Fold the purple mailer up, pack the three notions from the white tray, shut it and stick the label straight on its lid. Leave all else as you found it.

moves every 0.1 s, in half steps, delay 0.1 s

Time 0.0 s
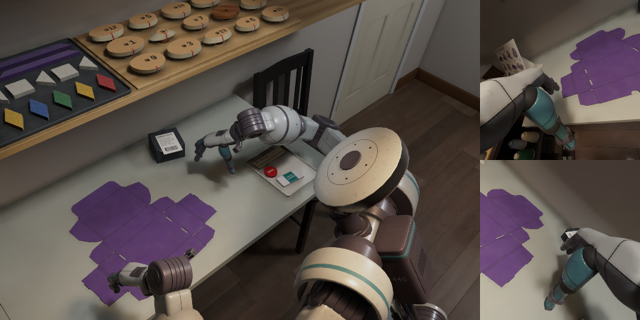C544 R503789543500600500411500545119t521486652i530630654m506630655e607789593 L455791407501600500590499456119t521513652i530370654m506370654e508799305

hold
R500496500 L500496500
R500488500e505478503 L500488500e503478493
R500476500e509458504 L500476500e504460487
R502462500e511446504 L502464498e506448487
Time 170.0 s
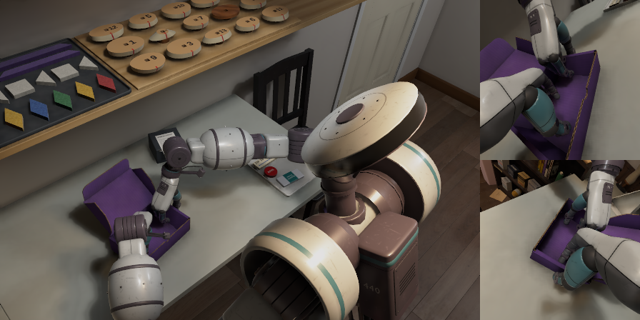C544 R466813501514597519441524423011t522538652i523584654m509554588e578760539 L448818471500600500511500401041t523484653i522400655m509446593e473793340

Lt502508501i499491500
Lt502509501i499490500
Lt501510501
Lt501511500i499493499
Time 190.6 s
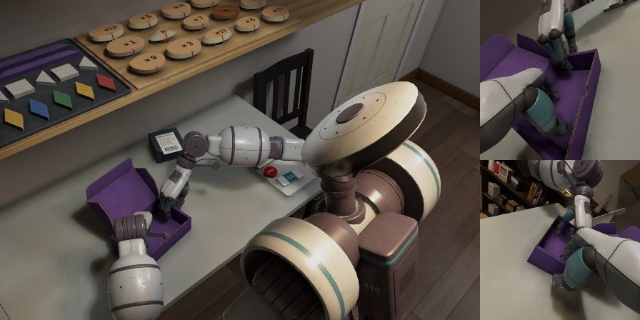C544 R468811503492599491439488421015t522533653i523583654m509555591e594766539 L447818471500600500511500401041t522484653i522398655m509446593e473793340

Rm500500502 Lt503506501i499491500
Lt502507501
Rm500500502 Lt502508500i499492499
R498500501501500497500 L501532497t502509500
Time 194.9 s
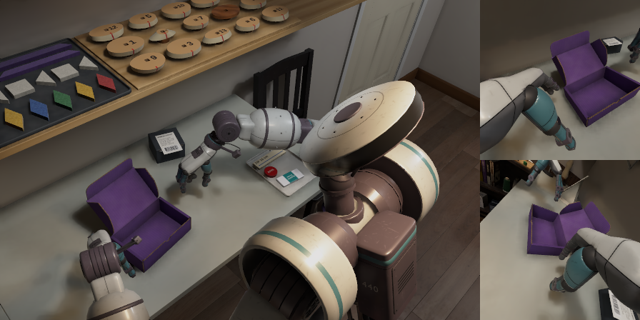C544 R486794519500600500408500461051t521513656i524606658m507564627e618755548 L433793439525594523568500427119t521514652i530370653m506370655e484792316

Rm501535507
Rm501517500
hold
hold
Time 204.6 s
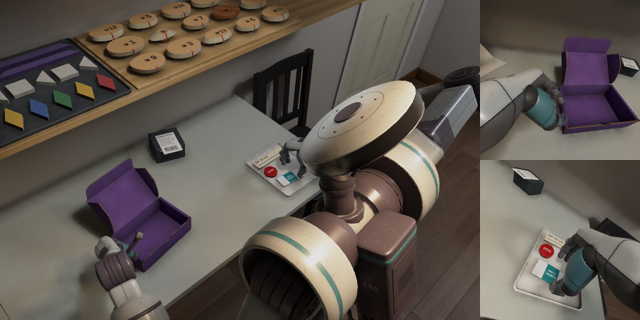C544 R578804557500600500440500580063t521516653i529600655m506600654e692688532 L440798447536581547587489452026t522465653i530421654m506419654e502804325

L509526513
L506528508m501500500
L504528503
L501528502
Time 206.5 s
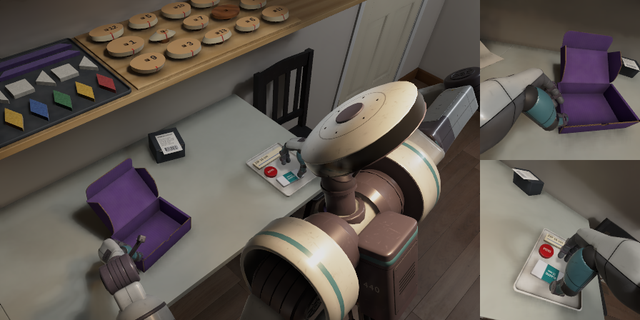C544 R578804557500600500440500580063t521516653i529600655m506600654e692689532 L441803449536579550588489453028t523466653i529419654m506418654e507806327

R496548502
R496544502
R496540502 Lt488498499i499499501
R496532502
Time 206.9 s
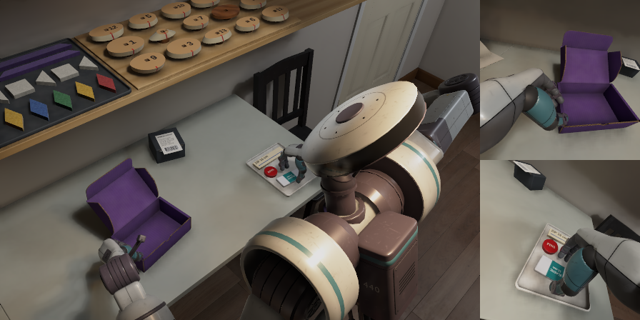C544 R578812557500600500440500580063t521516653i529600655m506600654e691696534 L441803449536579549588489453027t523466653i529418654m506418654e506806327

R496518502 Lt488497499
Rt500501500i501500500 Lt487497498
Rt500504500i501496500m500496500
Rt500507500i500492500m500493500 Li500499500
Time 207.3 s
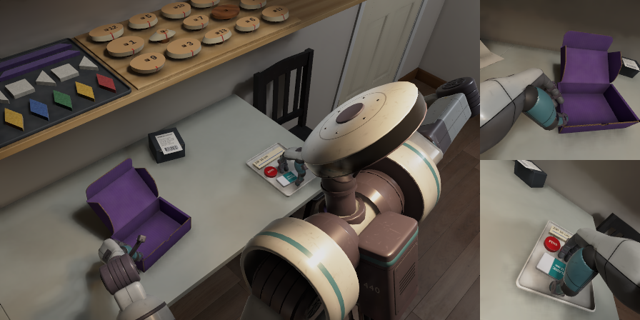C544 R578816557499600500440499580063t522516653i529600655m506600654e690699534 L441803449536579550588489453027t523466654i529419655m506418654e507806327

Rt500511500i500489500m500490500
R498508501t500512500i500488500m500489500 Lt486497498
Rt500511500i500489500m500495500
Rt500498500i500494500m499500500 Lt485497498
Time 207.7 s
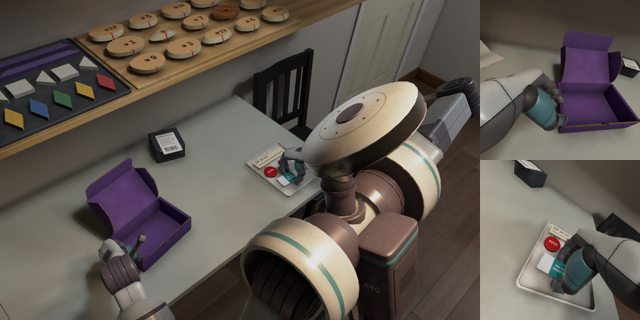C544 R578815557499600500440500580048t521522653i530592655m506590655e690699534 L441803449536579550588489453027t523466653i530418655m506418654e507806327

Rt500502499i500498499m500499499
Rt500507499i500495499m500497499
Rt501513498i500493498m500496499 Lt484497498
hold
Ri500492498m500495499
Ri500492499 Lt483497498
hold
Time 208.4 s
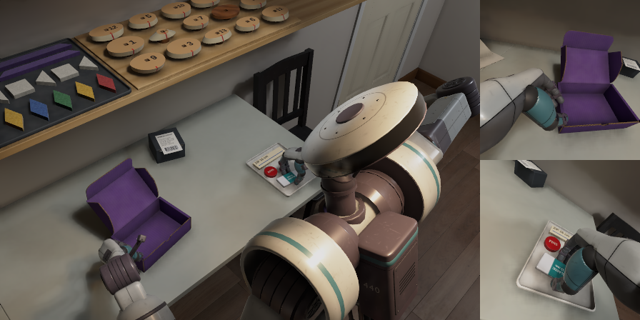C544 R578816557500600500440500580045t521523653i530589654m506588654e690699534 L441803449536579550588489454027t523466653i530418654m506418654e507806327

hold
Lt483497498i500500501
Lt482497498
hold
Lt482497497
R496498502
R496486502
R497466504 Lt482497497i500499500
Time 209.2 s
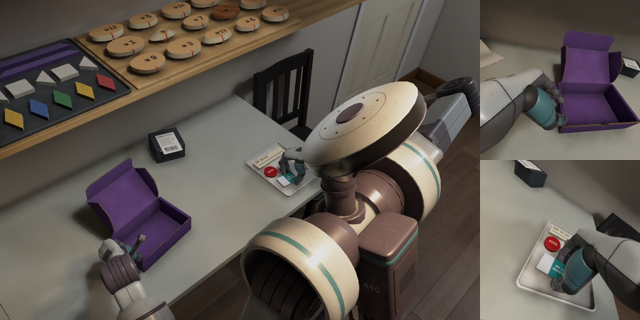C544 R578815557500600500440500580045t522523653i530589655m506588654e690699534 L441803449536579550588489454027t522465653i530419655m506418654e507807327

R496450502
R496450500
R498460501
R496476502 L501530502
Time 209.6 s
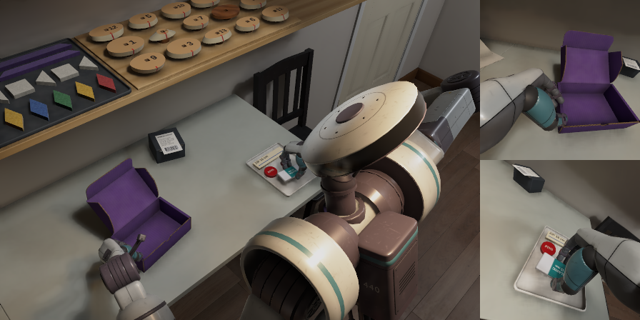C544 R578806557500600500440499580045t522523653i530589655m506588654e691691533 L441803449536579549588488454027t521465653i530419655m506418654e506806327

Li500499500
hold
R496502502
hold
Lt482498497
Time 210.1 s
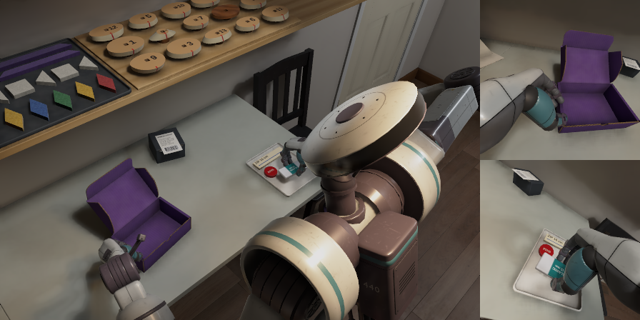C544 R578803557500600500440500580045t522523653i530589655m506588654e692689532 L441803449537579549588488454027t521465653i530418655m506418654e506806327

hold
R496504502 Lt483498498
Lt483498498
Lt496498500i500501500m500501500
Lt499495499i500504499m500502499
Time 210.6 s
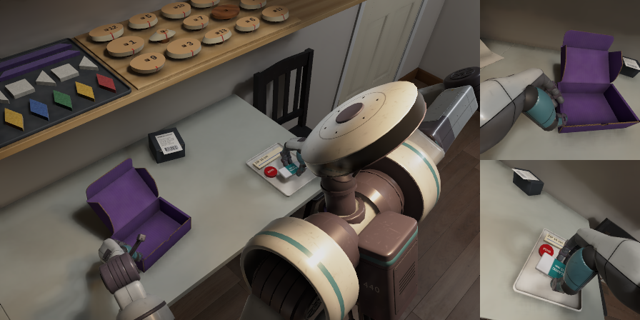C544 R578803557500600500440500580045t522523653i530589655m506588654e692689532 L441803449537579549588488454027t522465653i530418655m506418654e506806327

Lt500492498i500506498m500503499
R495498498 Lt499494499i499504499
R487482496 Lm500501500
R473470491 Lt496494499i500501500
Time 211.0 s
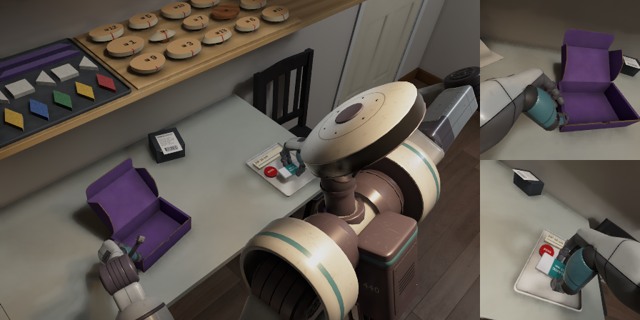C544 R577803557500600500440500580045t522523653i530589655m506588654e692689532 L441803448537579549587488453022t526464653i530423653m506421653e506806326

R442474478500496500500 Lt496495499
R413486465500492500500 Li500500501m500499500
R399496459500490500500 Lt495497500i500499501
R399498459500490500500 Li500498501
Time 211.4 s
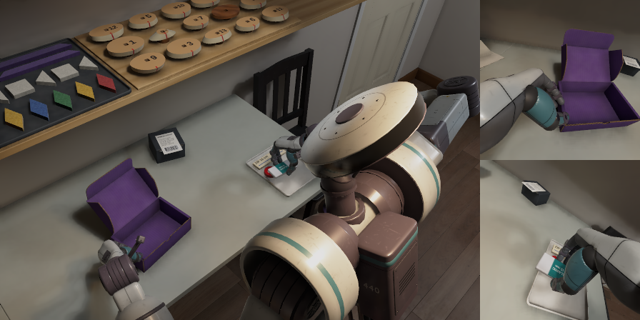C544 R564797551499600500437499578045t522523653i530589655m506588654e690698535 L441803448537579548587488453022t526465653i530424653m506421654e506806326

R399498459500490500500 Lt495498500
R398496457500492500500e428630521 Li500496501m500499501
R398496457500492500500 Lt495499500
R398496457500490500500
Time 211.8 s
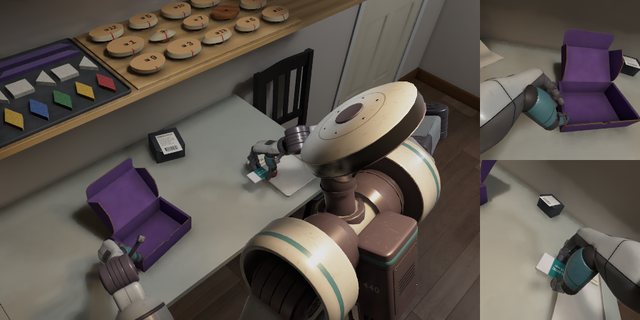C544 R544796542499600500432499574045t522523653i530589655m506588654e678727539 L441803448537579548587488453023t526465653i530423654m506420654e506806326

R400498457500490500500
R400498457502492499500 Lt495500500i500496501
R398498457502492499500e387580508
R398496457500492500500
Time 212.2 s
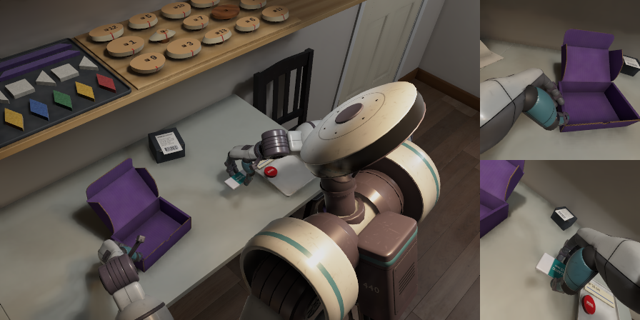C544 R523795532500600501428499569045t522523653i530589655m506588654e657750541 L441803448537579548587488453023t526465653i530423654m506419655e506806326

R401496458500490500500
R401498458500490500500
R400496457500492500500
R401498451500492500500e388534491
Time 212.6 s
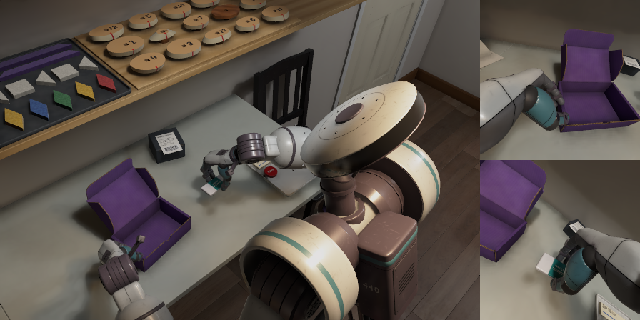C544 R502794523500600501423500564045t522523653i530589655m506588654e633763542 L441803448537579548587488453024t526465653i530423654m506419655e506806326

R406500447500492500500
R412500441
R418502431
R424504424501498502500e402526469
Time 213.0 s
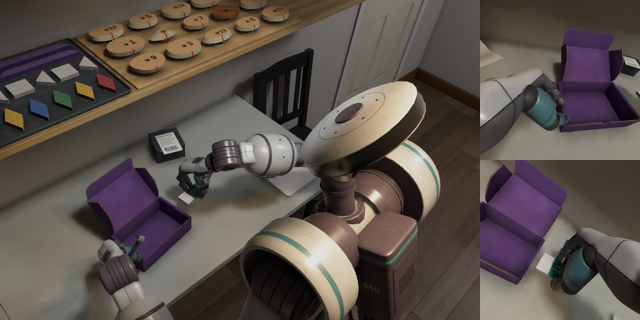C544 R483793511500600500421500561045t522523653i530589655m506588654e609770538 L441803448537579548587488453024t526465653i530423654m506419655e506806326

R426504421e404520465
R428504420e404520461
R428504420e406518456
R429508422e410516454
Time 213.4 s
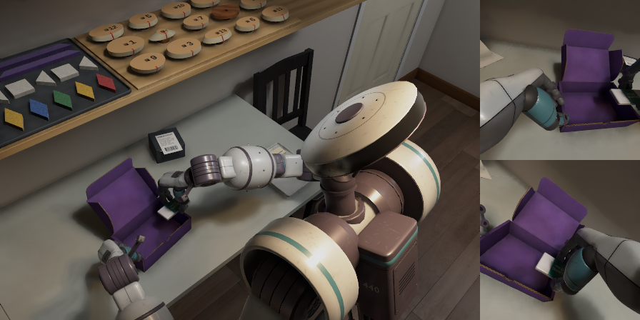C544 R468794494500600501420499560045t522523653i530589655m506588654e588775531 L441803448537579548587488453024t526465653i530423654m506419655e506806326

R432516427e420516453
R443536437e441518454
R464558464e478522466
R485576488e512524478
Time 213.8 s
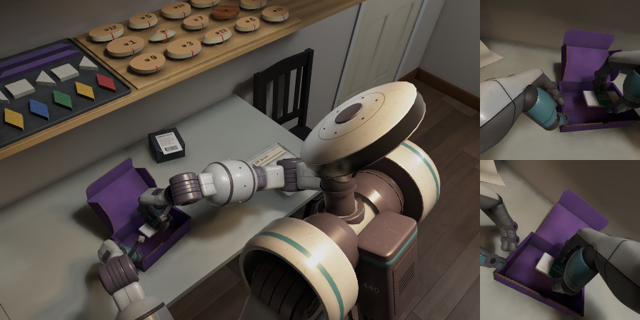C544 R455799479500600501420500560045t522523653i530589655m506588654e571778521 L441803448537579548587488453024t527465653i530423654m506419655e506806326

R498580501e525524487
R500566504e525520492
R500550504e518514495
R499534503
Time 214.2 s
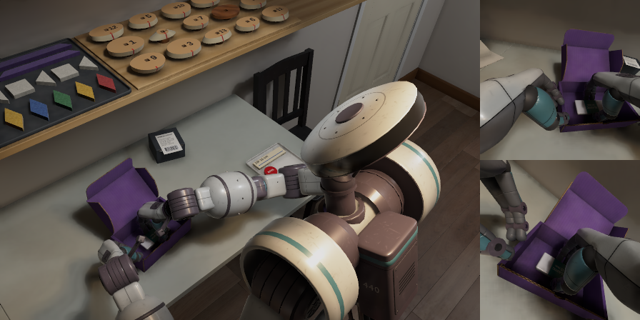C544 R454813478500600501420499560045t522523653i530589655m506588654e573783517 L441803448537579548587488453024t527465653i530423654m506419655e506806326

R497518504
hold
hold
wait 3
R499502503
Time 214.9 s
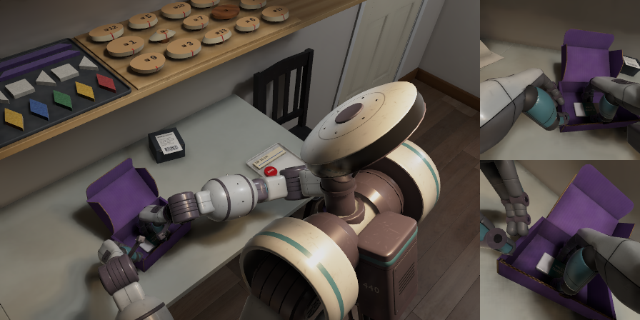C544 R454816479500600501420499560045t522523653i530589655m506588654e575784517 L441803448537579549587488453024t527465653i530423654m506419655e506806326

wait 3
Rt500506499i500497499m500498499
Rt500499500i500501500m500501500
hold
Ri500501500m500501500
Rt500499500i500501500m500501500
Ri500502500m500502500
Rt500495500i500506500m500506500
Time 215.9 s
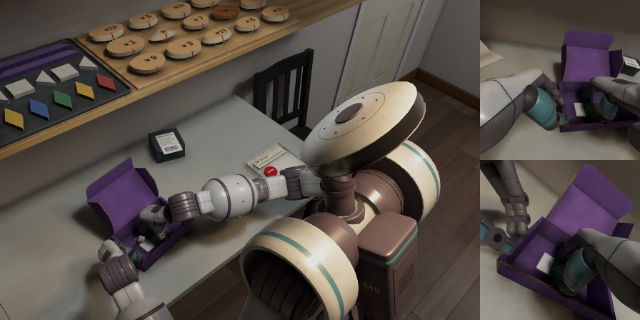C544 R454816479500600501420499560049t521521653i530591655m506590654e575784517 L441803448537579549587488453024t527465653i530423654m506419655e506806326

Rt500496500i500506500m500507500
hold
hold
hold
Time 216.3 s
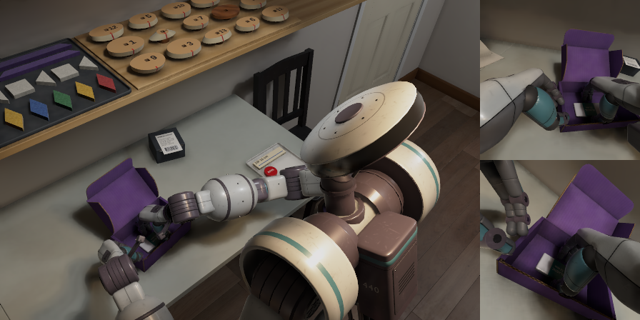C544 R454816479500600501420499560058t521519653i530597655m506597654e575784517 L441803448537579549587488453024t527465653i530423654m506419655e506806326

Rt500497500
R500490500
R500468500
R498438501t500497500
R499414503t500499500e472472516
R513418521t500502500i500499500e489468528
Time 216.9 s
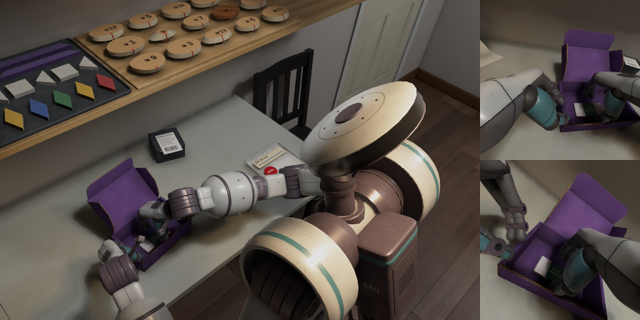C544 R454809479499600501420499560060t521517653i530597655m506597654e573783517 L441803448537579548587488453024t527465653i530423654m506419655e506806326

R535442547t500507500i500497500m500498500e526474538
R556472570t500502500i500498500e562482547
R566488583t500501500m500499500e582484551
R568496587t500501500m500499500e591484548
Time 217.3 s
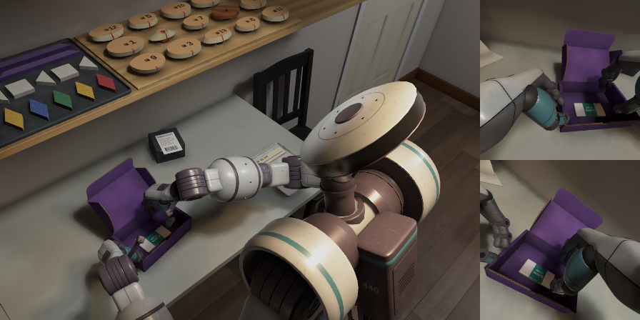C544 R461796486499600501420499560054t521521653i530595655m506596654e577777525 L441803448537579549587488453024t527465653i530423654m506419655e506806326

R568498587t500501500e596480543
R568498587e597476541
R570498586e599472537
R570502586499502498500e599470533
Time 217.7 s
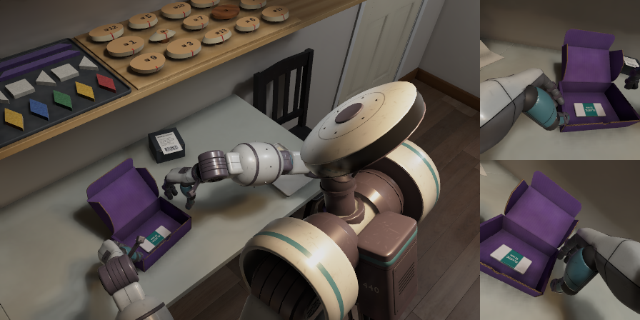C544 R476794504499600501420499560054t521521653i530595655m506595654e598773535 L441803448537579549587488453024t527465653i530423654m506419655e506806326

R571504583e601466527
R573508582499502498500e604464524
R574510579497504499500e604462519
R574514579497506499500e603460513
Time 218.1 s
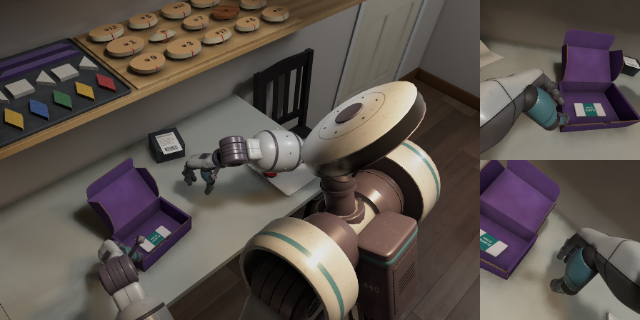C544 R492794521500600501421499561054t521521653i530595655m506595654e619766541 L441803448537579549587488453024t527465653i530423654m506419655e506806326

R574514579500506500500e601456509
R576514580e599450506
R577516578499504498500e598446504
R575514578500506500500e592442501
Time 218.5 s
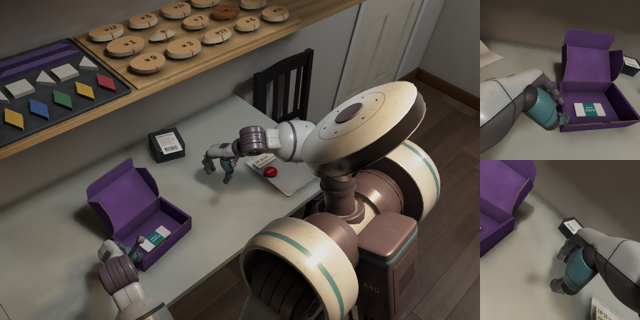C544 R508797537500600501423499564054t521521653i530595655m506595654e641757543 L441803448537579549587488453024t527465653i530423654m506419655e506806326

R575514578500506500500
R576516580
R575514578499504498500
R575514578500506500500
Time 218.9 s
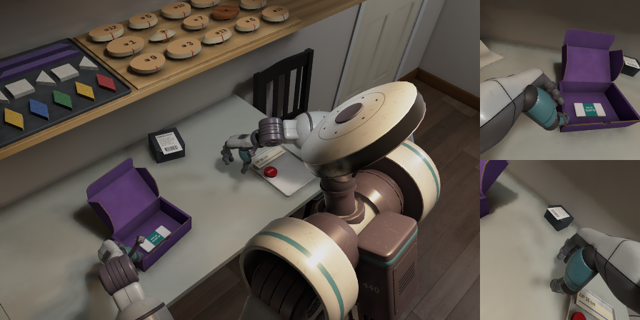C544 R525799553500600501425499566054t521521653i530595655m506595654e660744543 L441803448537579549587488453024t527465653i530423654m506419655e506806326

R575516578500506500500
R575514578500504500500
R575514578500504500500
R574514575500504500500
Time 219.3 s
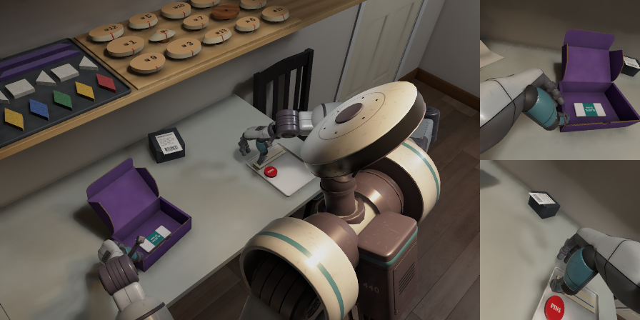C544 R541801569500600501427499569054t521521653i530595655m506595654e674730541 L441803448537579549587488453024t527465653i530423654m506419655e506806326

R566514570499504498500
R550510555499504498500
R534508537
R517506521500502500500
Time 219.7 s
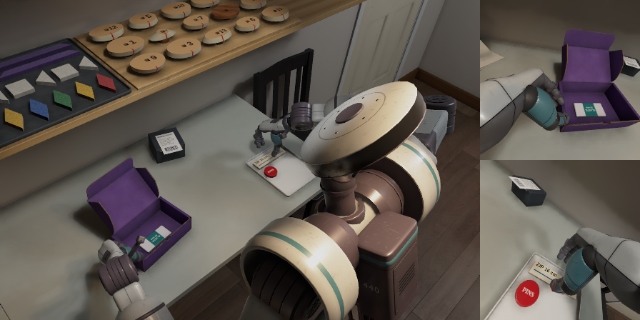C544 R555803583500600500429500571054t521521653i530595655m506595654e682718539 L441803448537579549587488453024t527465653i530423654m506419655e506806326

R505504511
hold
hold
R498506501i500499500
R500522500t500503500i500497500m500497500
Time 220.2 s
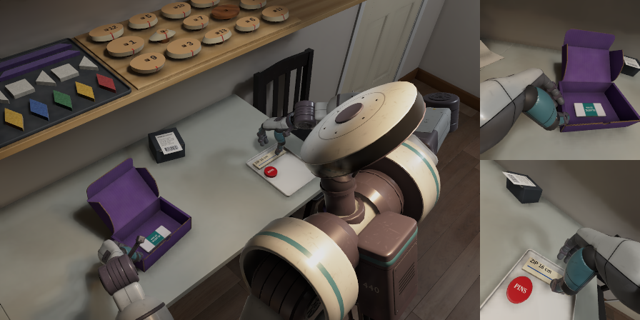C544 R558803586500600500430500571054t521521653i530595655m506595654e683716538 L441803448537579549587488453024t527465653i530423654m506419655e506806326

R502542499m500499500
R504550498t500501500i500499500m500499500e496514500
R502548499i500499500e496514500
R500540500t500505500i500496500m500498500e496514500
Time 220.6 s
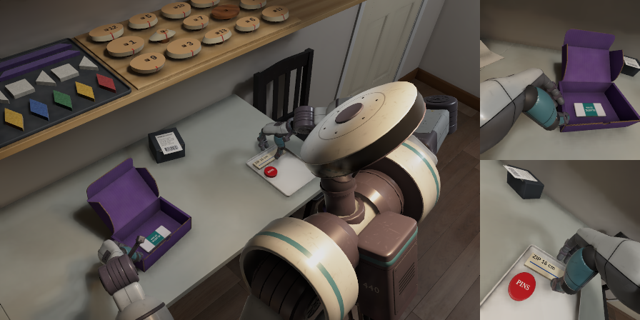C544 R559810585500600500430500571049t522523653i530592655m506593654e682719538 L441803448537579549587488453024t527465653i530423654m506419655e506806326

R500538500t500501500i500498500m500499500
R497522504t500504500i500496500m500497501
R496514504t500505500i500494500m500496501
R495512507t500509500m500493501
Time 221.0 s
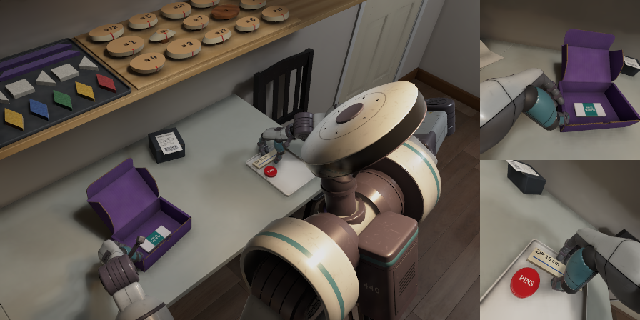C544 R559815585499600501430499571043t522525653i530589655m506588653e681721538 L441803448537579549587488453024t527465653i530422654m506419655e506806327

Rt500512500i500494500m500496501
Rt500503500i500494500m500496500
R497510504t500504499i500497500m500500499
R497500504t501509498i500495498m500499499
